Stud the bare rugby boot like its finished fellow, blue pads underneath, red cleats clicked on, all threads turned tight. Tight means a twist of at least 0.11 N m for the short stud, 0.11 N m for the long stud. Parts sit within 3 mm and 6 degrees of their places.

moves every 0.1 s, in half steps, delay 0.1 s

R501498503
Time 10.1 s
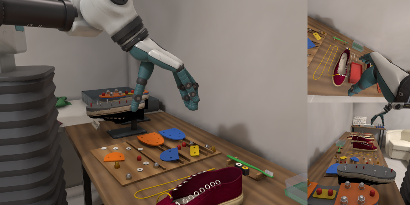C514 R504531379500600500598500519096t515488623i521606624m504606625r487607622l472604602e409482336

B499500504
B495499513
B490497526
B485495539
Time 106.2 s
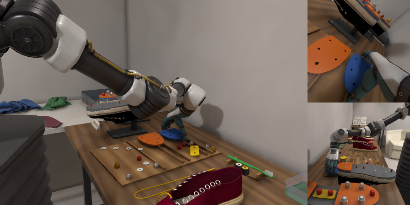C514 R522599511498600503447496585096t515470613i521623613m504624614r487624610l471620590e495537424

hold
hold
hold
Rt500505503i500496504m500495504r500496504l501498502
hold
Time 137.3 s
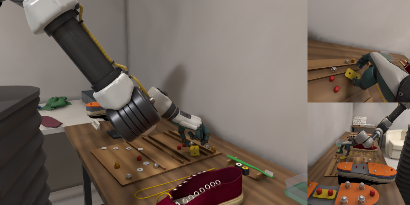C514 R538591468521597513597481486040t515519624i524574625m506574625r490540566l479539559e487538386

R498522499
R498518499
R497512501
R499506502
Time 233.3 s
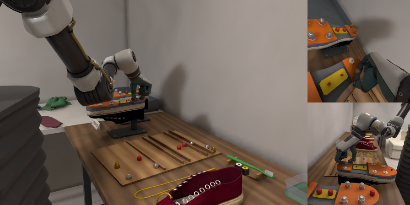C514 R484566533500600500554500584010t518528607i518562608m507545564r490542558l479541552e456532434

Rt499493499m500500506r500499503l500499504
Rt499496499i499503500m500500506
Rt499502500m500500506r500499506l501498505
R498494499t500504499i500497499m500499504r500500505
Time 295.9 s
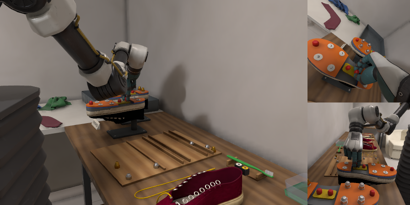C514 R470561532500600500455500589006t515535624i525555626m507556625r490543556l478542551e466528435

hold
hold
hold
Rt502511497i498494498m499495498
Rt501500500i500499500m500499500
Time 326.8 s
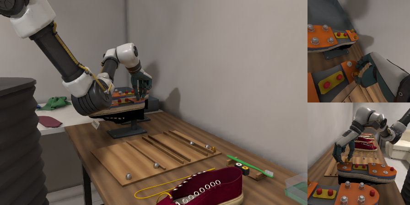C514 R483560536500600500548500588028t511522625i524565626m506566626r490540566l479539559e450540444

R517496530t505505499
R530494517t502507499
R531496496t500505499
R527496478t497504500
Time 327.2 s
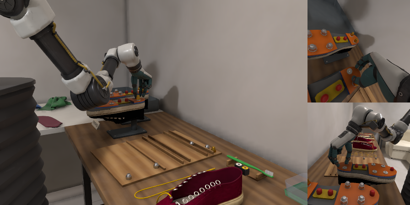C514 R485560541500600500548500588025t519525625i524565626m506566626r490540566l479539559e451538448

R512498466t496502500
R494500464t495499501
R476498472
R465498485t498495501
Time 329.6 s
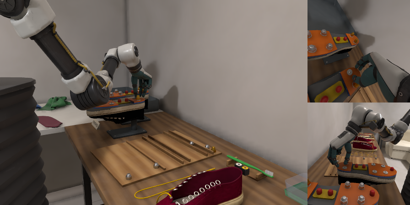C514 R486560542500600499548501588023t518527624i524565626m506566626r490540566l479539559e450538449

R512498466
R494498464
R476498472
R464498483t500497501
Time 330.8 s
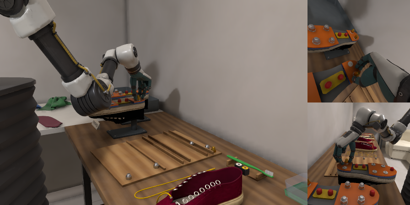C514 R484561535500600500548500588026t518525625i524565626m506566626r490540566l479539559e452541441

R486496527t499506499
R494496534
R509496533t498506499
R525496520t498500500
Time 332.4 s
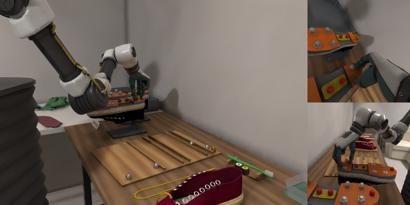C514 R482561538500600500548500588027t516523625i524565626m506566626r490540566l479539559e449540445

R534496506t499502499
R531494486t497501500
R519496471t497500500
R502498465
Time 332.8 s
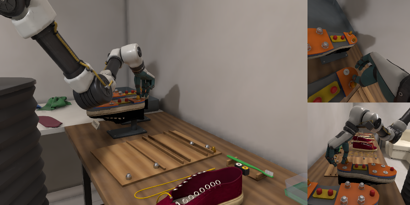C514 R489560540500600500548500588022t516529624i524565626m506566626r490540566l479539559e454538446

R486498467
R470498476t500497500
R462498493
R462498512
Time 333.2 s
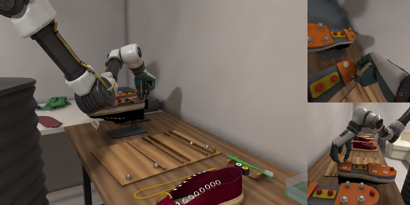C514 R487561535501600500548500588019t511532623i524565626m506566626r490540566l479539559e453540441

R467498526t507495502
R483496536t511499502
R498496540t514504501
R518494532t517511500
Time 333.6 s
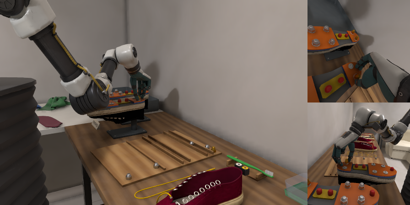C514 R483561537501600499548501588033t504517625i524565626m506566626r490540566l479539559e449540445

R529496521t519519499
R528496504t519527498
R520496490t515534496
R507498481t510539494
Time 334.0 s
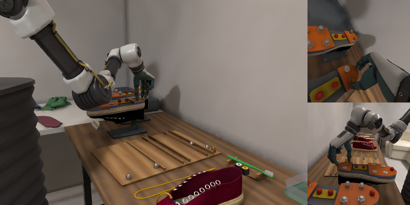C514 R488561538500600499547501588044t518506626i524565626m506566626r490540566l479539559e454538445

R493498478t506540492
R477498487t502537491
R468496499t501533491
R473496503t497514496i500496499m500496499
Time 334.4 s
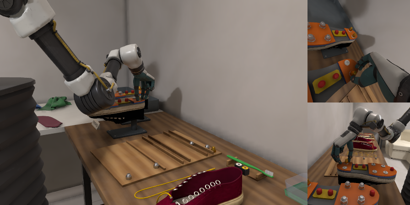C514 R487561533500600499547501588025t522526625i524565626m506566626r490540566l479539559e455540440

R483496500t498506499i500501500m500499500
R489496500i500501500
R493496502t501502499m500502500
Rt502501500i500502500
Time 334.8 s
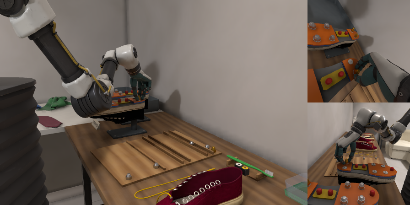C514 R484561533500600500548500588018t514532624i524565625m506564625r490540566l479539559e453541439

hold
Rt503500500
Rt502499500i500499500m500499500
Ri500498500
R498496499500478500500
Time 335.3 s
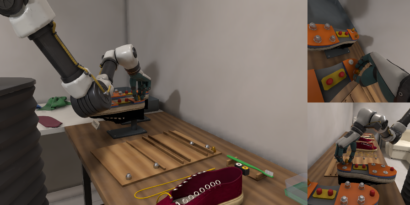C514 R483561533500600500548500588020t516530624i524565625m506565625r490540566l479539559e452541439

R498496499500440500500
R498496499500410500500
R498496499500398500500t500500501
R498496499502396501500t499500500
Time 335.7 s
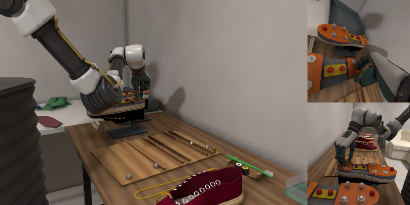C514 R483561533501600499505501600020t516530624i524564625m506564625r490540566l479539559e461537436

R497496501502398501500t499499500
R496494501501418503500
R496494501501456503500
hold
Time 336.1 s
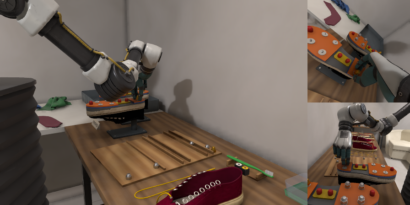C514 R483561533500600500445500584021t515528624i524564625m506564625r490540566l479539559e470528442

hold
Rt500502500
Rt500505500i500496500m500495500
hold
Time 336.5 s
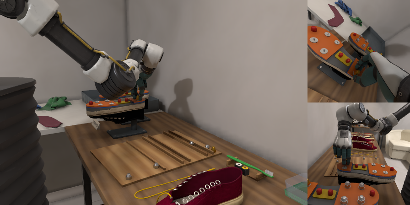C514 R483561533500600500445499583019t515529624i524564625m506564625r490540566l479539559e471528442

Rt500499500i500496500m500495500
Rt500499500i500495500m500495500
Rm500495500
Ri500495500m500495500
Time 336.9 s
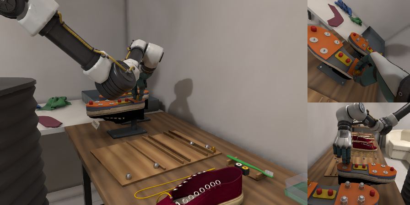C514 R483561533500600500445499583014t515529625i524558626m506557625r490540566l479539559e471528442

Rt500503500i500499500m500499500
Rt501512497i499496498m500497498r500500499l500500499
Rt502521494i498493497m499493496r500500497l500500497
Rt502525491i498490496m499490495l501500497
R496496499500506500500t503523492m499490495r500500497
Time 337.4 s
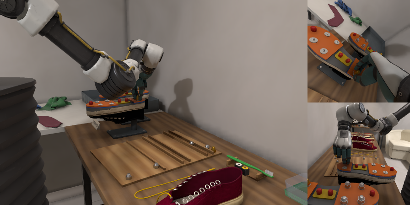C514 R483561533500600500445500583011t515531624i524557625m506556625r490540565l479539558e471528442

R496496499499540497500t504523492i498488496m500488495r500500497l501501497
R496496499498578499500m500488494
R497496497500600500500m499488494r500500497
R497496497500606500500t507523492i497490496m498487493r500500497l500500498
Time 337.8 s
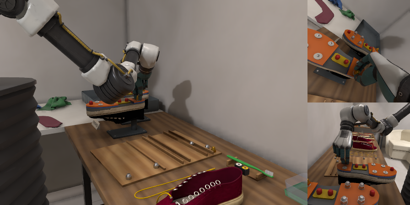C514 R483561533500600500477500597010t511532624i524555625m508557626r490540561l479540554e467533436

R499496497501610498500
R501496498501610498500t509516495i498495498m499487494r499501497l500500498
R501496498501610498500m499487493l500501498
R503496499498608499500t510518494i498494497m499485492
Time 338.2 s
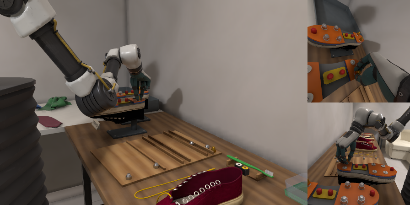C514 R483561533499600500541500591008t510533624i524554625m506559626r490541558l479540553e454541438

R503496497498608499500t510520493i498493497m499484492r500501499l500501499
R503496497498610499500t511521492i498493497m500482491r500502499l500501499
R502496494499610497500m501483491
R502496494499610497500t513521492m501485492
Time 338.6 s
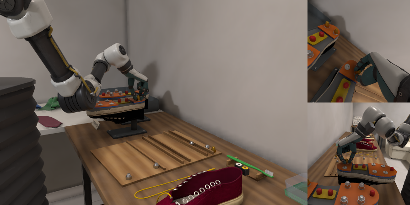C514 R483561534499600501596501529008t510533624i524553624m505559626r490542556l478541551e435540456

R500496494498610499500
R497496497500604500500t514522492i498491496m497483491
R497494501500570500500
R497494501500532500500t516522492i497489495m499486493
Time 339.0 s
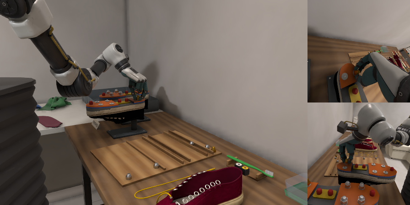C514 R483561533500600500591500459009t509533623i525555625m506557625r490543556l478542550e433529470

Rt512520493i497491496m499486493
Rt509521492i497490496m499485492
R498496499t508522492m499484492
Rt504512496i498494498m500491496
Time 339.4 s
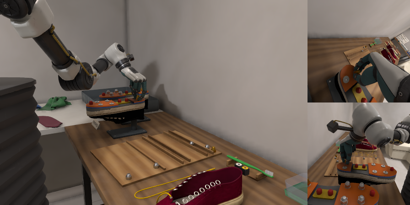C514 R483561533500600500588500453008t517533624i525555625m505557625r490543556l478542550e433529471

Rt500501500i500499500m501500500
Rt499498500i500501500m500503500
Rt500496500i500504499m500505500
Rt500495500i500505500m500505500
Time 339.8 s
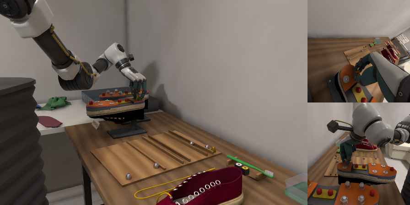C514 R483561533500600500588500453012t516531624i526557625m506559626r490543556l478542550e433528471

Ri500504500
Rt500499500i500504500m500503500r500500501l500500501
Rt500501500i499503500r500498504l500499503
R499496497500480500500t499502500r500499504l501497504
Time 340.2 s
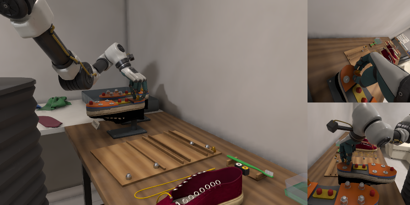C514 R483561533500600500588500453021t516527624i525562625m506564626r490543556l478542551e433528471

R499496497500436500500r500498507l500499504
R497498497500398500500i499501500l500499502
R497498497500384500500r500500504l500500502
R497496497500380500500r500500502
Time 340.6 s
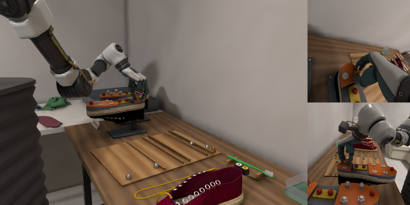C514 R483561533500600500600500499020t515529624i524564625m506565626r490540563l478540555e434538458

R499496497501382498500r500500502l501500502
R498496499503382499500
R498496499502380501500l500500502
R496496499499382502500l500500502
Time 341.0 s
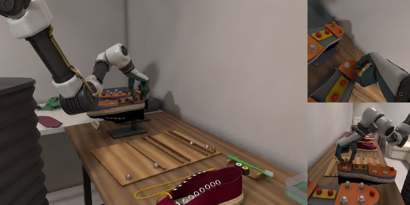C514 R484561533501600500568500573020t515529624i524564625m506565626r490540565l479539557e449542441

R496496499499384502500
R496496499501388503500
R498496499501392503500
R498496499501396503500
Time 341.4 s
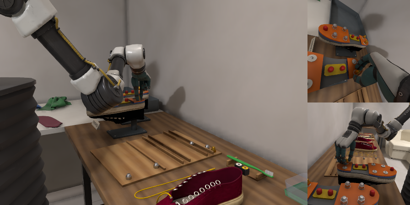C514 R483561533501600499504501600020t515529624i524564625m506565626r490540566l478539559e464536435

R500496500499398502500
R500496500499400502500
R498494499501424503500
R496494499502462501500
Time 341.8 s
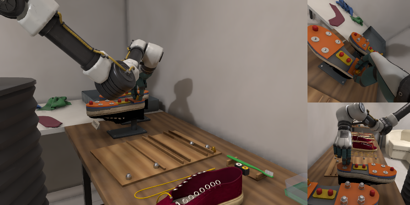C514 R483561533501600499437501578020t515529624i524564625m506565626r490540566l478539559e470527444

hold
R497494497500500500500
hold
Rt500504500i500496500m501494499
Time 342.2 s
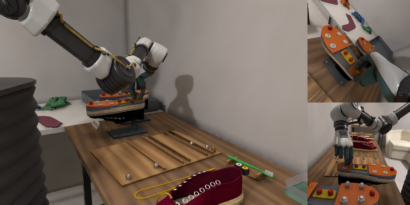C514 R483561533500600500425500566020t515529624i524564625m506565626r490540566l478539559e470524448

R498498499
Rt500504500i500496500
Rt500499500i500496500m500495500
Ri500496500m499500500
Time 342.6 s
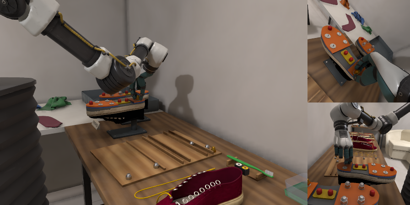C514 R483561533500600500425500566014t515530625i524559625m507559625r490540566l478539559e470524448

Rt500502500i500499500
Rt501512497i499498499m500497498r500500499l501500499
Rt502519494i498495498m500493497r500500497l501500497
R499498497500512500500t501514496i499495498m500494498
R496498499500548500500t502515495i499493497m499494497r500500497
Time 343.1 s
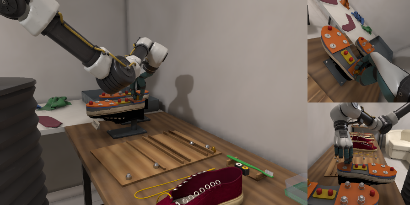C514 R483561533500600500425500566011t515533624i523559625m506558625r490540564l479539557e470525448

R496496499501584498500t502516495i499492497m499493497r500500497l500500498
R497496497501600498500t504519494m500492497l500500498
R498498499500604500500t506521492i498492497m500490496r500500497l500501498
R499498502500606500500t507518494i498494498r500500497l500501498
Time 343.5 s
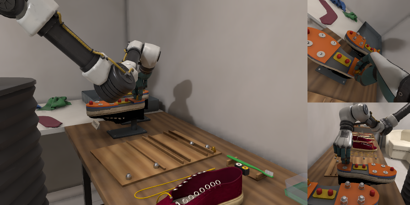C514 R483561532500600500472500596010t512534624i524557624m506560625r490540561l479540555e468532436

R501498503501610498500t506515495i499496499l500501498
R502498501501616498500t508518494i499496499m499486494r500501498l500501498
R504498499501620498500t510520493i498495498m499486493r500501498l500501498
R500498500500620500500t511520493i498491497
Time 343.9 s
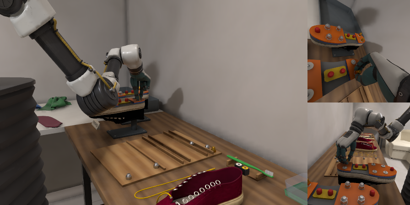C514 R483561533500600500538500593009t510535623i524558625m507559625r490540558l478541552e456540437

R496496501498620499500t511520493i498490496m499490495r499501499
R495496502498618499500t513520493i497488495m500497499
R494496506498620499500t507520493i497488496m500498500r500502499
R493496508500620500500
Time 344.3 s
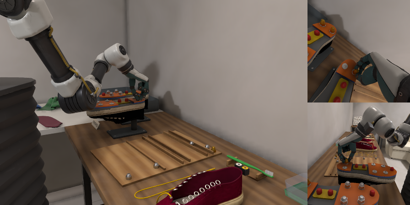C514 R484561531500600500597500525001t509538622i524558625m506550621r490542557l478542551e435539456

R495496509500620500500m500496499r500501499
R496496505498594499500t511518494i498488496
R496496505498550499500m499493498
R497496508500514500500i498488496
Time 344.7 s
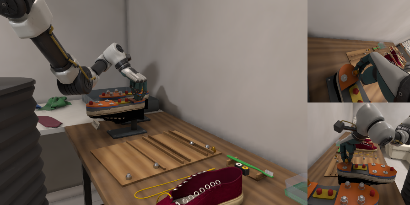C514 R484561532500600500591500458000t505542621i523557625m506552623r490543556l478542551e433530469

Rt512517494
Rm500492497
hold
Rt512510497i498493497m500497498r500499502l500499501
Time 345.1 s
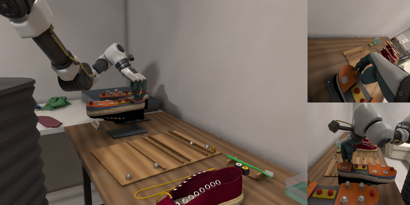C514 R484561532501600500588499452000t505542622i524556625m506552624r490543556l478542551e433529470

Rt511498501i499502499m500506500r500498507l501499503
Rt510489503i500507500m500512502r500498506l501498507
Rt511487503i500508500l500499505
Rt512487502i501507500m500507501r500500502
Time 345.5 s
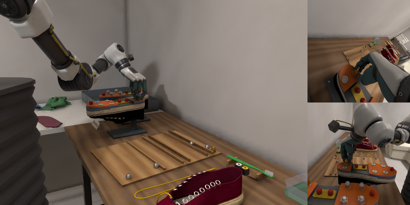C514 R483560532501600500588499453015t509532624i523562625m506562625r490541562l479539557e433529471

R499498502499500502500t511493501i500503500r500500502l500500502
Rt502499500r500500502
Rt498502500i500499500r500500502
R497494497r500500502l501500501
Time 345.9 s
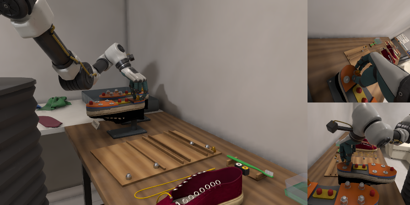C514 R484561533500600500588500452022t517527624i524565625m506564625r490541564l478539558e433528471

R497494497500492500500
R498496499500454500500
R498498499500412500500
R497498497500386500500
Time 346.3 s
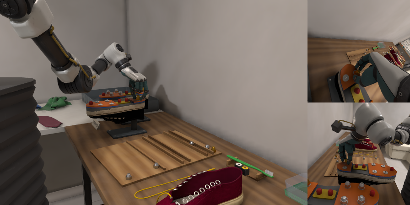C514 R484561533500600500598500481021t515529624i524565625m506564625r490541566l479539559e433534464

R497496497500382500500
R496498499500382500500
R498498499502382501500
R498498499502380501500
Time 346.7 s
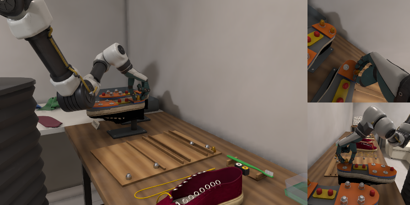C514 R483561533500600499587500550021t515529624i524565625m506564625r490541566l479539559e438541451

R496496499502388501500
R496496499502428501500
R496496499502472501500
hold
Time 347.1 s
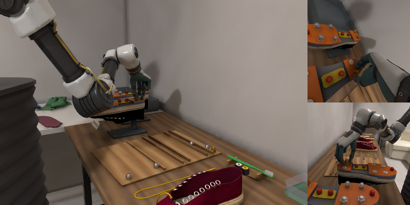C514 R483561533500600500540499592021t515529624i524565625m506564625r490541566l479539559e455541438

hold
hold
hold
hold
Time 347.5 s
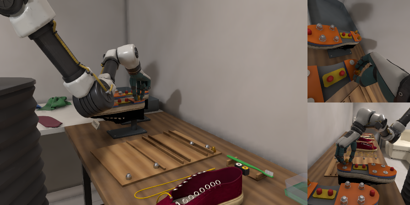C514 R483561533500600501540499592021t515529624i524565625m506564625r490541566l479539559e455541437

R501498498
hold
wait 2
Rt500505500i500496500m500496500
hold
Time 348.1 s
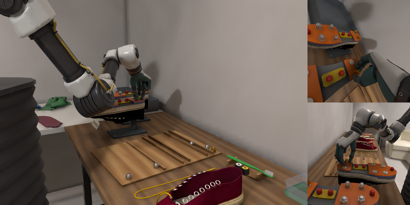C514 R483561533500600501540499592021t515529624i524565625m506564625r490541566l479539559e455540437

Ri500495500m500495500
Rt500499500i500495500m500495500
Ri500495500m500495500
Rt500502499i500499500m501500500
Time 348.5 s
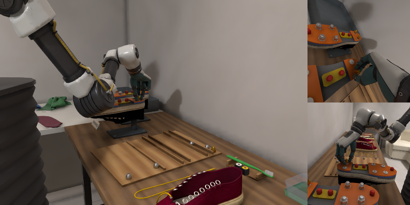C514 R483561533500600501540499592014t515530625i524559626m506559626r490541566l479539559e455540437

R498498499t501512497i499497499m500498498r500500499l500500499
Rt502521493i498494497m500494496r500500497l500500497
Rt502526491i498491496m499491495
Rt503524491m499490495r500500497
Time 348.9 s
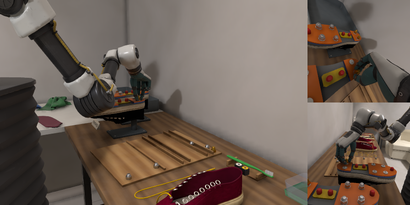C514 R483561533500600501540499592011t515533624i524558625m506559625r490541563l479539557e455540437

R497496501498524499500t503523492i498490496m499489495r500500497l501501498
R499496502498568499500l501501498
R499496502500604500500r500500497l501501498
R497496503500618500500t505523492i498491497l500500498
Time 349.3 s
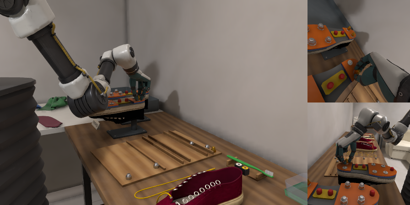C514 R483561533500600500572500569010t513533624i523557624m506559625r490541560l479540555e445543444

R499496502498620499500t506523492r500501497l500500498
R500494500498618499500t508522492i499494498m499488494l500500498
R501494498499618497500t511522492m499487494r500501498
R501496496499618497500t514521492i499497499m499486493l500501499
